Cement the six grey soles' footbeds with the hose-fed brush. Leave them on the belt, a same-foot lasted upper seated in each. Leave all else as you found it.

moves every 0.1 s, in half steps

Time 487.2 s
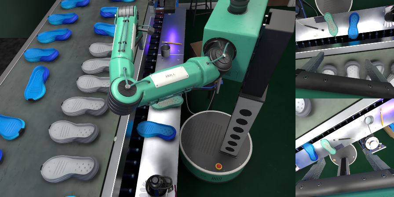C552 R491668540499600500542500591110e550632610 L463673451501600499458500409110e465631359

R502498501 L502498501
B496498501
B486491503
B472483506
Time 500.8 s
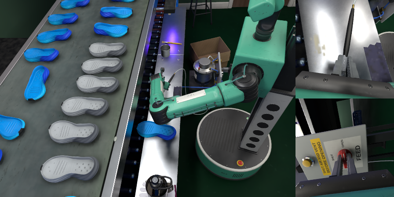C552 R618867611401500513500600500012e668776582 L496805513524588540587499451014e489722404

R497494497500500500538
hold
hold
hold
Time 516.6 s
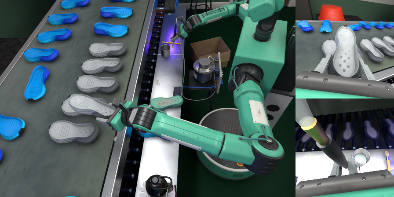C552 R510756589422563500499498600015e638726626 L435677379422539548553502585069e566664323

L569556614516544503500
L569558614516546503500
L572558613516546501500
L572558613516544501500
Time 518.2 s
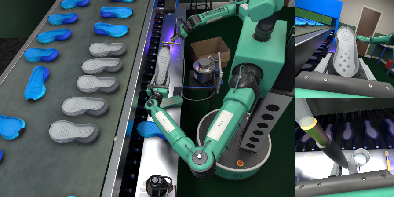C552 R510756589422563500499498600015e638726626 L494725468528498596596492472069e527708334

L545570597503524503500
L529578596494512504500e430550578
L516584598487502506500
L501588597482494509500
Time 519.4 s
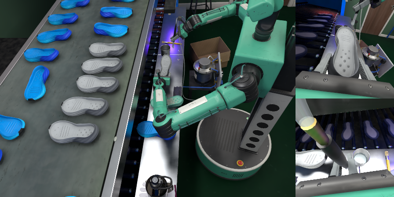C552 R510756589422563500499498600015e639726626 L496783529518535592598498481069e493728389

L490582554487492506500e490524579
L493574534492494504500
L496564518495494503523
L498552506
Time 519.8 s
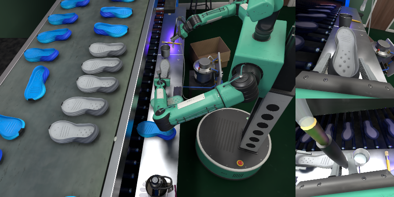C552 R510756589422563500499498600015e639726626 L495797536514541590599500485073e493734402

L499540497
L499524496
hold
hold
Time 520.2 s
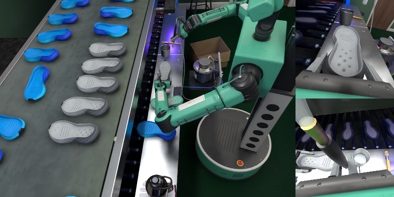C552 R510756589422563500499498600015e639726626 L495803536513541590599500486092e495739402

hold
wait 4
L499496496
hold
hold
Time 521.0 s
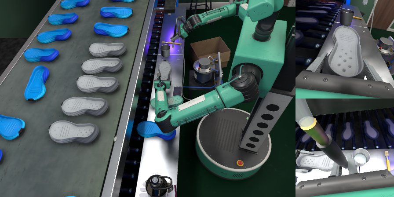C552 R510756589422563500499498600015e639726626 L494802535513541590599500486093e495739402

hold
R485512463
R468526426
R455536396
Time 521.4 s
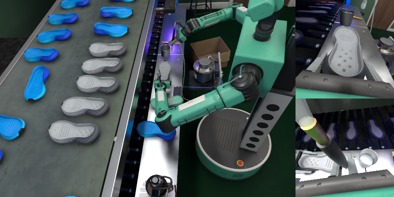C552 R507759582422563500499498600015e633732625 L494802535513541590599500486093e495739402

R453540389
R458548387e409578451
R465552391e418570447
R475552405
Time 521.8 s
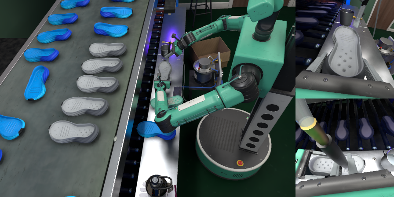C552 R497770557422563500499498600015e615749615 L494802535513541590599500486093e495739402

R482550422
R490540448
R498528470
R502514488
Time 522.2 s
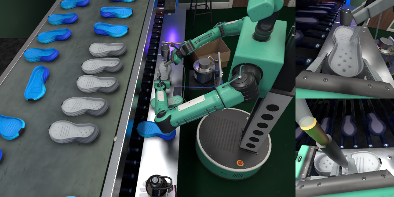C552 R495778548422563500499498600015e609758607 L494802535513541590599500486093e495739402

hold
R501498498
hold
hold
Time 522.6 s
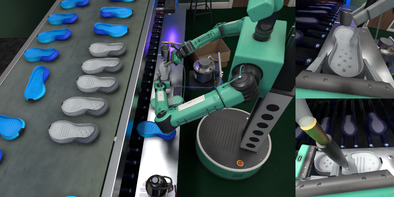C552 R495779547422563500499498600015e608758607 L494802535513541590599500486093e495739402

R503500499
R502504501
hold
hold
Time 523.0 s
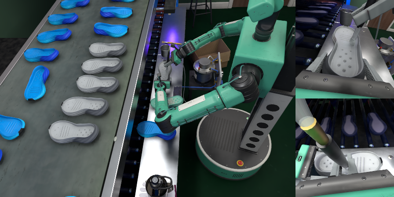C552 R495779547422563500499498600015e609758607 L494802535513541590599500486093e495739402

hold
hold
R487506559
R479508613
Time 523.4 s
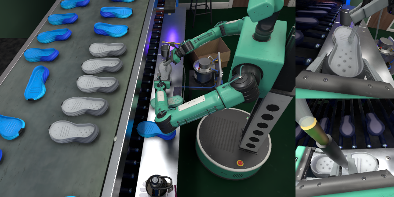C552 R493779554422563500499499600015e610757608 L494802535513541590599500486093e495739402

R502506632
R537502605e568446548
R546498545
R532500487
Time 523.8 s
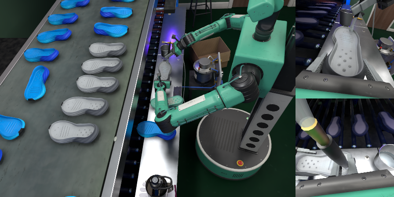C552 R499779570422562500499498600015e622747617 L494802535513541590599500486093e495739402

R482504433 L501500498
R442502396
R448494366e393560430
R479492343e408558423
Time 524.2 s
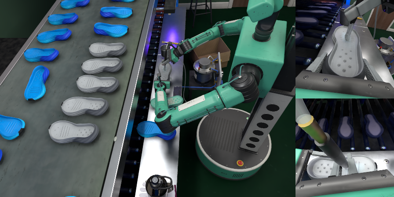C552 R491779549422563501499497600015e608756608 L494802535513541590599500485093e495739402

R512492339e427558421
R522494353e438552420
R494496392
R459496434
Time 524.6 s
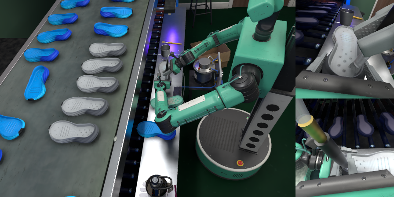C552 R491777523422563501499498600015e594766592 L494802535513541590599500486093e495739402

R440500490
R449502538
R492502580
R534506606e570470574
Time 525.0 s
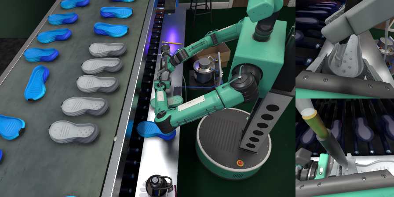C552 R484778531422563500499499600015e591764593 L494802535513541590599500486093e495739402

R530510632e578456583
R500512652
R488512661
R502510657503500499500
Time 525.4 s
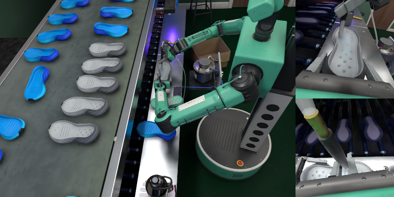C552 R485779561422563499499499600015e606755608 L494802535513541590599500486093e495739402

R533502621
R561494569
R582502500e563484521
R582506439e540508501
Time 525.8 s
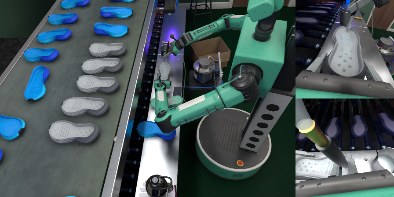C552 R497779571422562500499498600015e621748617 L494802535513541590599500486093e495739402

R551506384e489544471
R509500353e435568442
R469494342e392576420
R447492343e377568406
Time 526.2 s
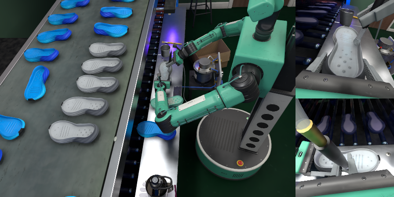C552 R497779543422563502499497600015e611759607 L494802535513541590599500486093e495739402

R464492357e399554411
R486494379e429540423
R470496420e440522440
R437498460e441502457 L500498500500500500497
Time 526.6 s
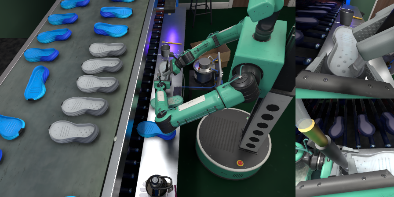C552 R490777522423563501499497600015e593767591 L494802535513541590599500486096e495739402

R437500511e465488490
R464504556e506482525 L502498501500500500505
R509506606e556474565
R535510640e588462589 L502498501
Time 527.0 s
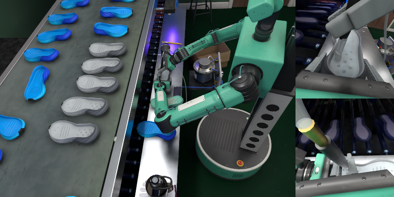C552 R485778536422563500499499600015e593764594 L494802535514541590599500485097e495739402

R517512656e580452584
R485512657e554446566
R496510651e556446561
R533506635e577448560
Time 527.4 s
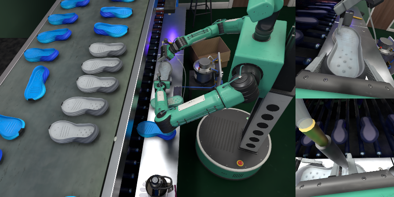C552 R484780563422563499498499600015e607753610 L494802535513541590599500486097e495739402

R569500582
R588498521
R582506443
R560508385
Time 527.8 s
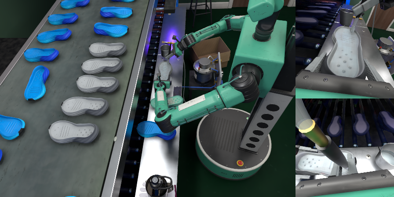C552 R500780566422562500499498600015e622749616 L494802535514541590599500485097e495739402

R507502355e434566444
R460494348e389568423
R455494339e381566407
R472494339e398560401
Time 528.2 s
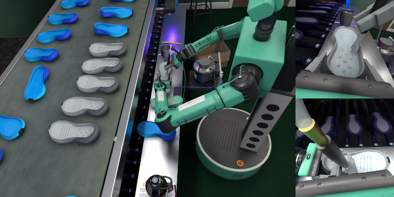C552 R495778540423563501499497600015e605763601 L494802535513541590599500486097e495739402

R468494369e413542412
R448496415e425520433
R437500481e453498471
R446502535e485484508
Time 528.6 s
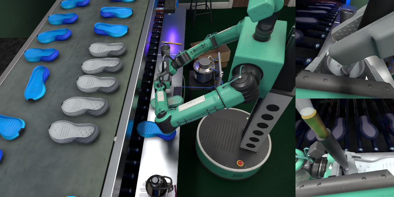C552 R486777522423564501499498600015e589767588 L494802535514541590599499485097e495739402

R490504573e530482542
R531508595e566480567
R530510624e577466579
R504512651e569450578
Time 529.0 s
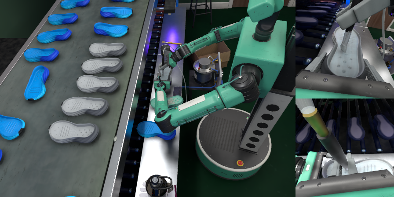C552 R487778539422563499498499600015e599763599 L494802535514541590599500485097e495739402

R490514668e564442574
R500512664e564444566
R530504630e572450556
R562496580
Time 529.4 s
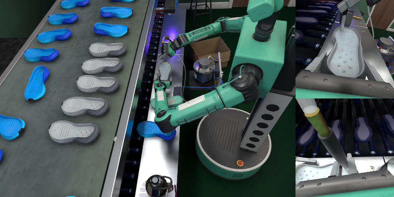C552 R488779572422562499498500600015e613751613 L494802535514541590599500485097e495738402

R583502509
R586510444
R553508385
R512504350e435566442
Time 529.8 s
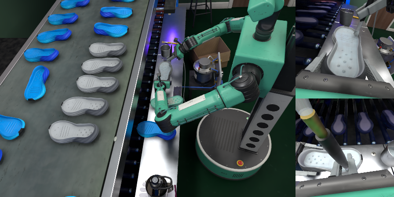C552 R501780563422562501499497600015e622753613 L494802535514541590599500485097e495738402

R472494337e394572420
R455494337e382566406
R460494348e393556403
R470496370e415542413
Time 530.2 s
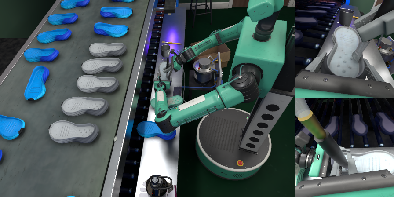C552 R493778528423563502499497600015e600766596 L494802535514541590599500485097e495739402

R467498423e443520443
R463500484e470500482
R480504552e517484531
R506508608e559472568
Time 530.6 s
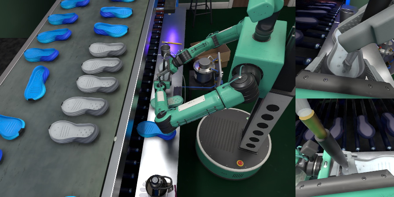C552 R487778526423564500499499600015e593767590 L494802535514541590599499485097e495739402

R529512647e592456592
R536514662e602444593
R530514668e598436586
R523502659e581430573
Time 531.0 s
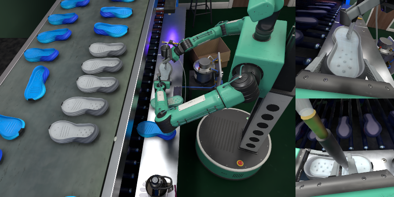C552 R493780560422563499498500600015e612757609 L494802535514541590599500485097e495739402

R516452615
R511402556
R506416515
R504464501
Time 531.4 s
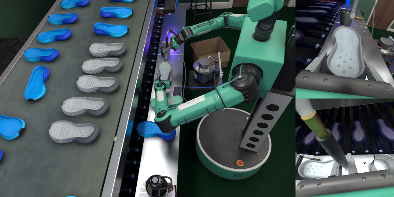C552 R495767572423563500499498600015e618745618 L494802535513541590599500486097e495739402

hold
hold
hold
hold
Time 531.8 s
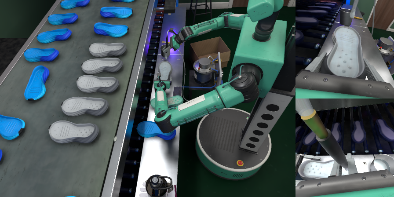C552 R495766572422563500499498600015e618745618 L494802535513541590599500486097e495739402

hold
R487510462
R472522425
R465534404
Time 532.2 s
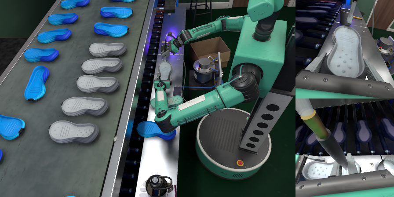C552 R491769563422563500499498600015e613749614 L494802535513541590599499485097e495739402

R467542409e437550447
R474548426e455542453
R482546439e468536458
R491526427e465536454
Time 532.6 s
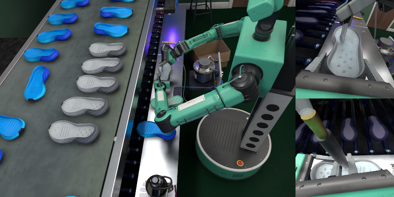C552 R486778549423563500499498600015e603759604 L494802535513541590599500485097e495739402

R493504407e450534447
R488498403e447530444
R487500426e456522454
R498504480e491506489
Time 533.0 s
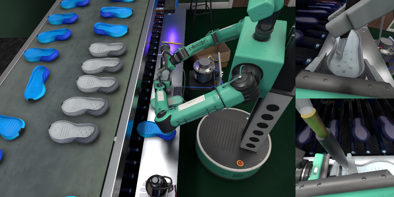C552 R483778532422563502499496600015e593764594 L494802535513541590599500486097e495739402

R512506534e527492526
R517510582e551478551
R515508600e551468555
R509496573
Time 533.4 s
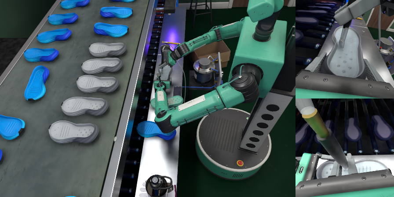C552 R486779546422563500499499600015e601761601 L494802535513541590599500485097e495739402

R507480536
R514460534
R525452557
R530456573
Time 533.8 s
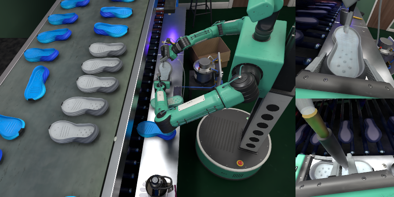C552 R489771556422563500499498600015e605755608 L494802535513541590599500485097e495739402

R532464574
R531474572
R528480566
R520488542
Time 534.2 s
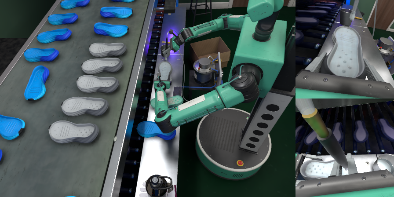C552 R495767570422563500499498600015e616747616 L494802535513541590599500485097e495739402

hold
hold
hold
hold
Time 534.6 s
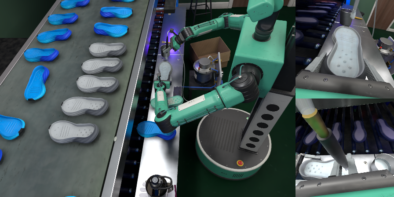C552 R495766571422563500499498600015e618746617 L494802535513541590599500485097e495739402

hold
R505496504e501490504 L503498499500500500490
R525482527
R547464554 L503496499
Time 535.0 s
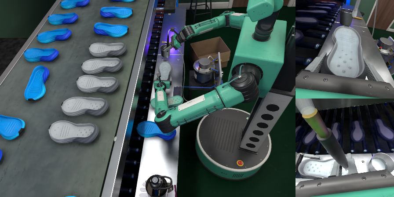C552 R498764575422563500499498600015e620743619 L494802535513541590599500485097e495739402

R564452572 L503490499
R564454572 L501476496
R548464552 L501450484501502503500
R528478530 L502428469501506503500
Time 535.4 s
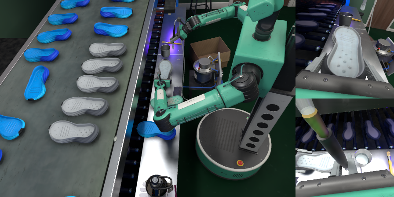C552 R509757588422563500499498600015e636730625 L494796533514541590599501485097e493734400

R511490510 L501416448499508504500
L502414431498510506500
L504412413499512508500
L503412402499516508500
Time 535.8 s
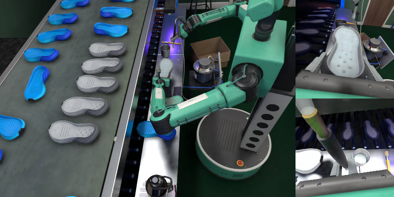C552 R510756589422563500499498600015e638728626 L494778518518543588597505478097e491717388

L503412396497516509500
L502412393497516509500e528416410
L504412394497516509500
R503496499 L501412395497516508500
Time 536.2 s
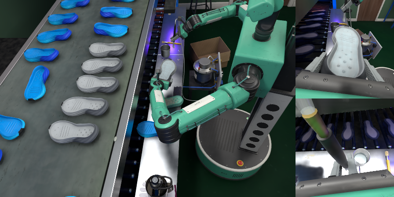C552 R510756589422563500499498600015e638728626 L495763499524546585594510468097e497699368

L501414395497516508500
L502414393499514508500
L500414392502508507500
L496414393503500503500
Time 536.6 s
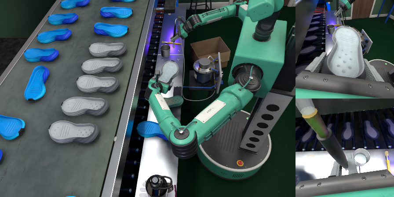C552 R510756589422563500499498600015e638728626 L494743475529548583591515460097e511692348

L488416392508488501500
L483416393514478496500
L477416393520468492500
L472416394522460491500
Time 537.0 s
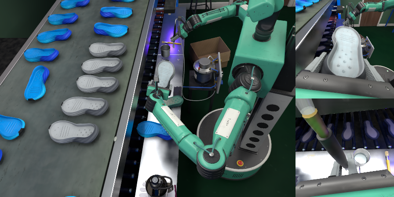C552 R510756589422563500499498600015e638728626 L490725453514539591597515479097e533695329

L471418391523456489500
L471418391523454489500e626548451
L471418391523454489500e618552463
L471418391525454489500e604550478
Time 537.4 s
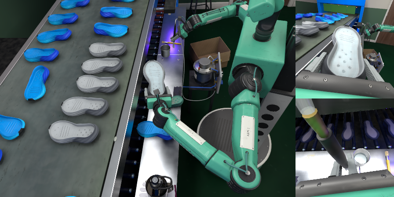C552 R510756589422563500499498600015e638728626 L484709430485524596599507514097e560705318

L471418391525454489500
L472418389525456489500
L472420387523456489500
L470420387525454489500
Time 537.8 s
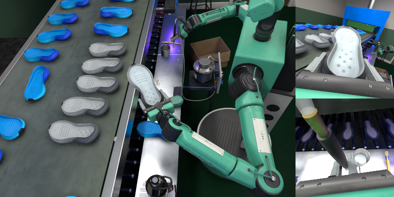C552 R510756589422563500499498600015e638728626 L478694410459512590591496542097e579711316

L472420387525454489500e559502499
L473418385525454489500e553492499
L474418384522454491500e547476499
R502498501 L473422385522456491500
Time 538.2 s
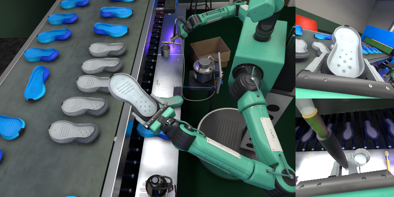C552 R510756589422563500499498600015e638729626 L471676382429502570568478570097e591709316

L469432391520458490500
L463448397516460491500
L448474409508464490500
L433502423499470489500
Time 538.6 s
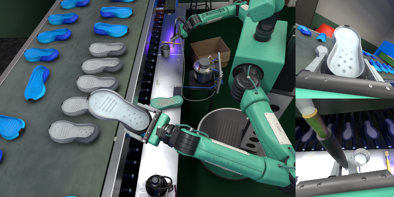C552 R510756589422563500499498600015e638729626 L461668361412503548544467583097e597695316

L417534439489476488500
L406558447481480487500
L399572456477484486500
L396578457475486485500e411466506
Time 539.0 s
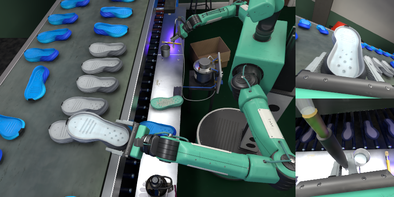C552 R510756589422563500499498600015e638729626 L441680350408518535530475592097e585683316

L396582459475486485500e406480509
L396582457475486485500e401488513
L398580457475486485500e398504516
L401580461475486485500e397528518
